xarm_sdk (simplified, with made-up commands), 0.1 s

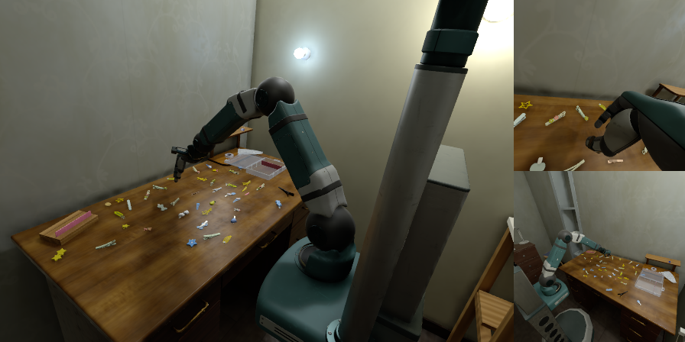R 710 -112 849, 25 26 -93, 80 -59 5, 10, tips 15 29 124, 15 65 125, 7 43 74. Base. Camera -67 573 1342, 47 -79 -41, -84 -54 8
arm.set_servo_cartesian([709.6, -111.6, 848.9, 176.7, -21.1, 54.6])
arm.set_gripper_position(87)
arm.move_thumb(15.0, 29.1, 124.4)
arm.move_index(15.0, 64.5, 125.4)
arm.move_middle(6.6, 43.4, 73.7)
base.move(0.0, 0.0, 0.0)

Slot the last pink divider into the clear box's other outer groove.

arm.set_servo_cartesian([724.0, -51.9, 849.9, 176.6, -18.9, 62.2])
arm.set_gripper_position(82)
arm.move_thumb(15.0, 29.3, 124.4)
arm.move_index(15.2, 64.9, 125.2)
arm.move_middle(6.6, 43.6, 73.8)
